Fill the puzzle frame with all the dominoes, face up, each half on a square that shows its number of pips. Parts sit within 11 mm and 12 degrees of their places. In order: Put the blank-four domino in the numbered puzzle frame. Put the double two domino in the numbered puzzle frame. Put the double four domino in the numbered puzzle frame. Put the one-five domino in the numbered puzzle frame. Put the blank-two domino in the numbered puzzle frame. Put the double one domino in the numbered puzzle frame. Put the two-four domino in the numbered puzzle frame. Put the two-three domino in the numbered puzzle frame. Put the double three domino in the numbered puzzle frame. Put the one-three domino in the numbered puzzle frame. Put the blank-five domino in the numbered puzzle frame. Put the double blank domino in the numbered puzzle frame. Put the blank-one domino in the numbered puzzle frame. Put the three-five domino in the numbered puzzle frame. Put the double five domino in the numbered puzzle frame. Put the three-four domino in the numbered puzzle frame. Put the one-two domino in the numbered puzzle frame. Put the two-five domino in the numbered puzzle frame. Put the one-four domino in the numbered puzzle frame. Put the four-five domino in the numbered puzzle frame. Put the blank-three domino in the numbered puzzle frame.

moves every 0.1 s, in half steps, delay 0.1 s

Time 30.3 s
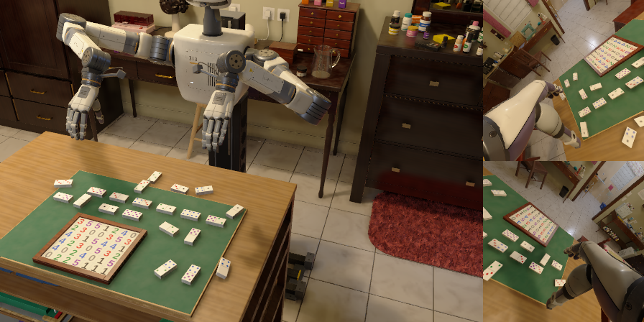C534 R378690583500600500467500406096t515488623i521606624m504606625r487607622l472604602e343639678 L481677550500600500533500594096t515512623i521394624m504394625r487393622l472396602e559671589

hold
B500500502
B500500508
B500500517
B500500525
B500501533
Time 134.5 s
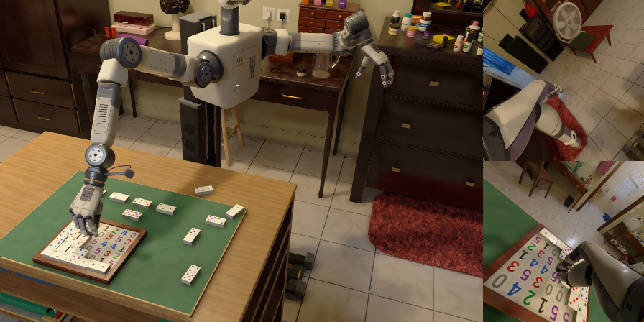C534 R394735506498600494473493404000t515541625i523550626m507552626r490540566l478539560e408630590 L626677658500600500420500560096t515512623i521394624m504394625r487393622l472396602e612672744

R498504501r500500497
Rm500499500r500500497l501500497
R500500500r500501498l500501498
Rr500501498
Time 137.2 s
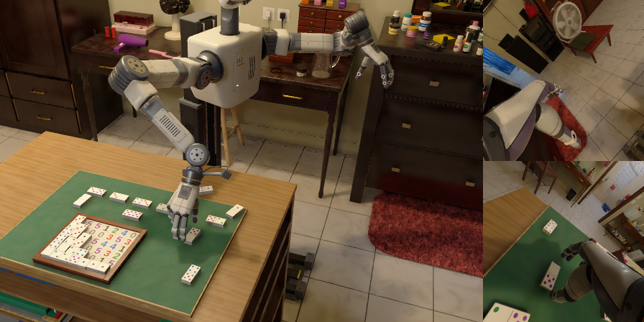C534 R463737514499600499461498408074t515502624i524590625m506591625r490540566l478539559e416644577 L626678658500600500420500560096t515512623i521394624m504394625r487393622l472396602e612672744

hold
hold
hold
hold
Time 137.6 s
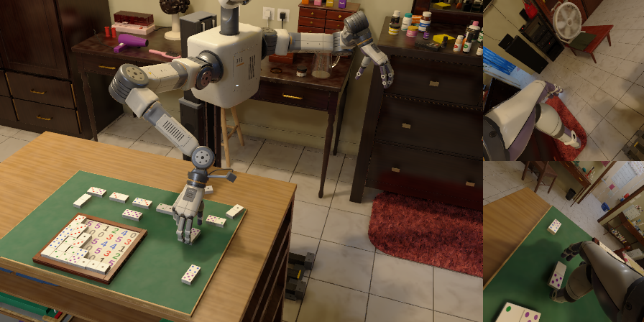C534 R466739514499600498461498408074t515502624i524590625m506591625r490540566l478539559e415648576 L625677658500600500420500560096t515512623i521394624m504394625r487393622l472396602e612672744

hold
R500500500
hold
hold
R500512500t500503500i500498500m500497500
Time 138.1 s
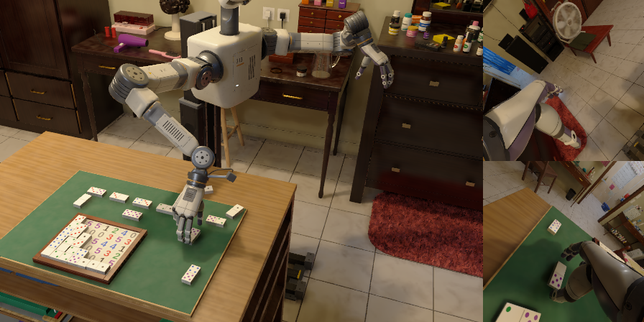C534 R466739514499600498461498408074t515502624i524590625m506591625r490540566l478539559e415648576 L625677658500600500420500560096t515512623i521394624m504394625r487393622l472396602e612672744

R498522501t500505500i500495500m500495500
R498522501t500505500i500495500m500495500
R499512498t500505500i500495500m500495500
Rt500505500i500495500m500495500
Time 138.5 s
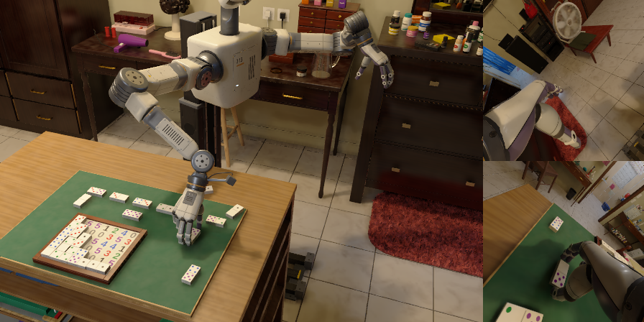C534 R465742514499600498461498408064t515507624i524586625m506586625r490540566l478539559e415651576 L625677658500600500420500560096t515512623i521394624m504394625r487393622l472396602e612672744

Rt500504500i500495500m500495500
Rt500504500i500495500m500495500
R500498500t500501500i500499500m500500501
R500484500t500506500i500498500m500499500
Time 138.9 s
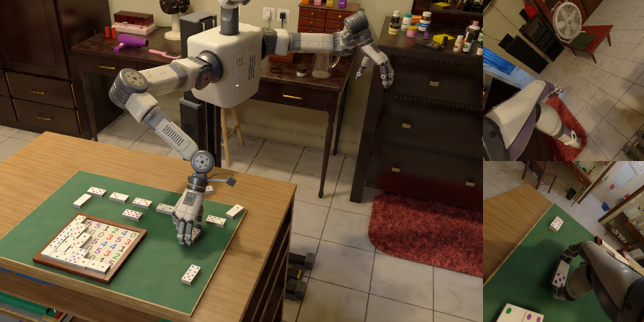C534 R465742514499600498461498408057t515509624i524582625m506582625r490540566l478539559e415652575 L625677658500600500420500560096t515512623i521394624m504394625r487393622l472396602e612672744

R500470500t500511499i500497499m500497499r500500497l501500498
R500472500t501513499i499495500m500495499
Rt501511499i499494500l501501497
Rt501512499i499492500m500493499r499500497
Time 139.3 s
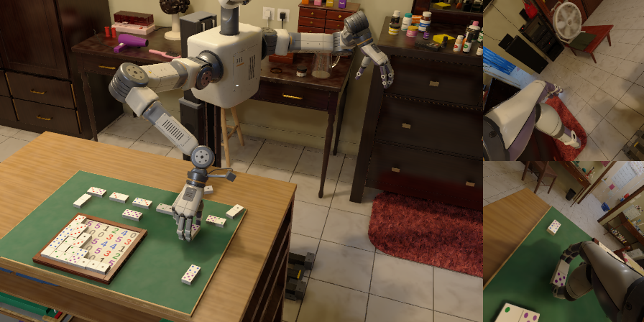C534 R465738514499600498461498408056t515511624i524582625m506582625r491540563l479539557e415647576 L625677658500600500420500560096t515512623i521394624m504394625r487393622l472396602e612672744

Rl500500498
R497496499r500500497l500500498
R486476498
R465456497r500501497l500501498
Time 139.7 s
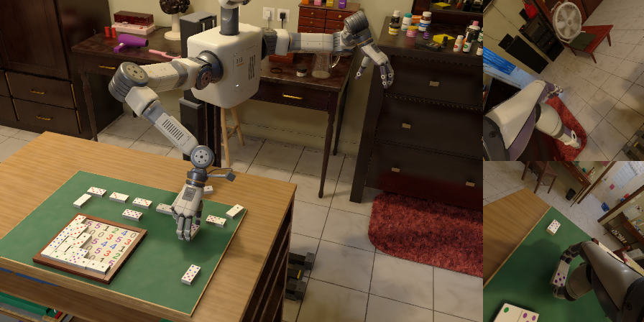C534 R465737514499600498461498408056t515511624i523582626m506582625r490540560l479540555e415647576 L625677658500600500420500560096t515512623i521394624m504394625r487393622l472396602e612672744

R423460493498498501500
R386478490499496503500r500501498l500501498
R363490485501496502500
R365494484501496502500r500501498l500501498
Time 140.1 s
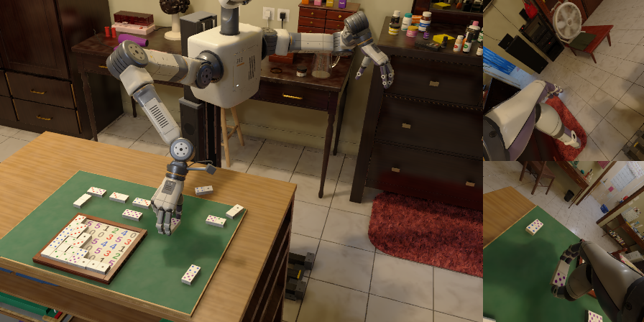C534 R447731512498600498462497407056t515511624i523582626m506582625r490541557l478541552e415632583 L626677658500600500420500560096t515512623i521394624m504394625r487393622l472396602e612672744

R366498486499496503500
R366500486499496503500
R364502487
R369506487501496502500
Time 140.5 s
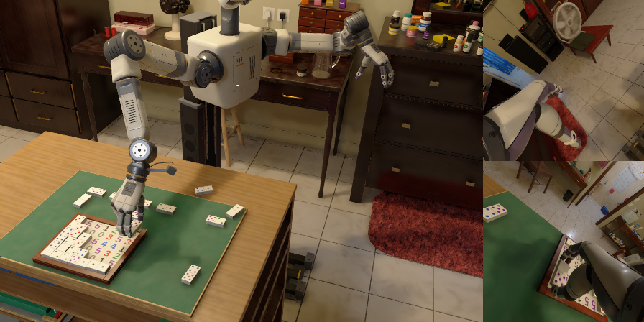C534 R419731509497600498465497406056t515511624i523582626m506582625r490542556l478542551e412625589 L625677658500600500420500561096t515512623i521394624m504394625r487393622l472396602e612672744

R386510487499496503500
R412514488
R443516493
R467514496500498500500
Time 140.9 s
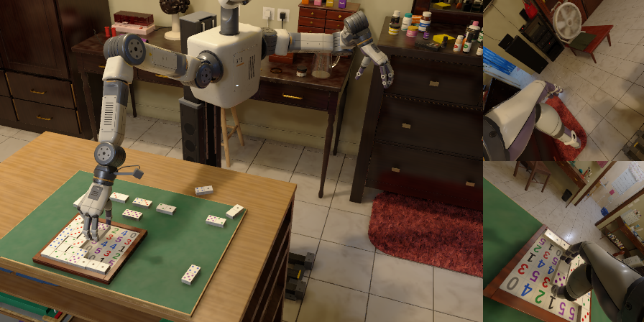C534 R398733507496600497467496406056t515511624i523582626m506582625r490542556l478542551e413626588 L625677658500600500420500560096t515512623i521394624m504394625r487393622l472396602e612672744

R486512498
R495514498
R500520500
R498526501
